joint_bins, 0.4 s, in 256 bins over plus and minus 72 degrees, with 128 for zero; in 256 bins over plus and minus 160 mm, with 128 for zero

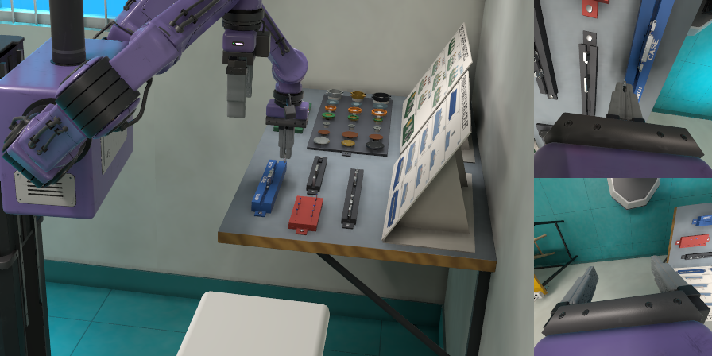R joints 138 46 83 103 76 140 -172, 387 -173 391, 0 0 -100, 0 100 0, 94. L joints 150 14 -18 112 5 -41 78, 440 399 71, 0 0 -100, -100 8 0, 4. Torso joints 714. Base. Camera 530 -1562 868, -6 91 -40, 100 8 3

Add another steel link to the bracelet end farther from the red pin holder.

128 128 128 128 128 128 128 255 127 128 127 133 126 135 126 0 128 128 128 128
